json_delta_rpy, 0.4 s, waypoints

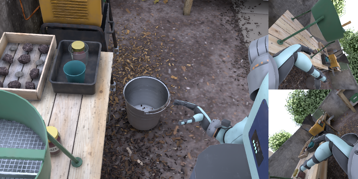R 182 -351 245, 100 5 8, 6 -99 -12, 81, tips 13 -10 103, 18 89 104, 3 90 105. L 347 99 281, -5 -99 11, -90 9 43, 81, tips 13 10 103, 18 -89 104, 3 -89 105. Camera 367 285 1093, -2 -65 -76, -100 -3 6

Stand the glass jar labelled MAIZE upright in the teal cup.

{"right": {"position": {"x": -0.5, "y": 0.3, "z": -40.7}, "rotation": {"roll": 0.0, "pitch": -0.1, "yaw": 0.0}}, "left": {"position": {"x": 0.4, "y": 0.2, "z": -40.9}, "rotation": {"roll": 0.0, "pitch": -0.1, "yaw": 0.0}}}
